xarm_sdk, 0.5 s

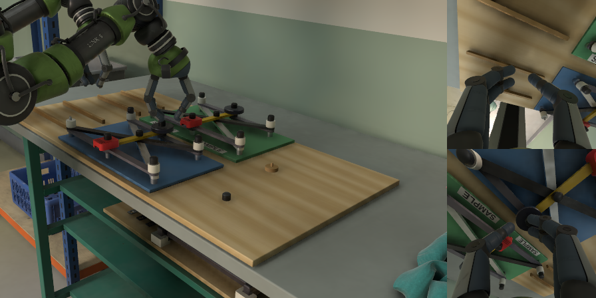R 490 -189 88, -1 0 -100, -79 61 1, 21, tips 0 -20 145, 12 18 146, -12 18 146. L 476 111 106, -1 0 -100, 26 -97 0, 21, tips 0 20 145, 12 -19 146, -12 -18 146. Base. Camera -161 -1029 429, 65 66 -37, 72 -69 4
right.set_servo_cartesian([489.8, -189.0, 88.1, 179.7, -0.1, -127.6])
right.set_gripper_position(138)
right.move_thumb(0.0, -19.8, 145.3)
right.move_index(11.5, 18.0, 146.4)
right.move_middle(-11.5, 17.6, 146.0)
left.set_servo_cartesian([476.1, 111.1, 105.8, -179.8, 0.3, 15.0])
left.set_gripper_position(142)
left.move_thumb(0.0, 19.7, 145.0)
left.move_index(11.5, -18.6, 146.4)
left.move_middle(-11.5, -18.3, 146.4)
base.move(0.0, 0.0, 0.0)

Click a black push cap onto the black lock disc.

right.set_servo_cartesian([490.1, -190.1, 92.3, 179.9, -0.2, -127.7])
right.set_gripper_position(145)
right.move_thumb(0.0, -20.3, 145.1)
right.move_index(11.5, 19.3, 146.0)
right.move_middle(-11.5, 19.0, 146.6)
left.set_servo_cartesian([475.9, 111.0, 106.1, -179.8, 0.3, 15.0])
left.move_thumb(0.0, 19.3, 145.0)
left.move_index(11.5, -18.4, 146.4)
left.move_middle(-11.5, -18.4, 146.3)
base.move(0.1, 0.0, 0.0)
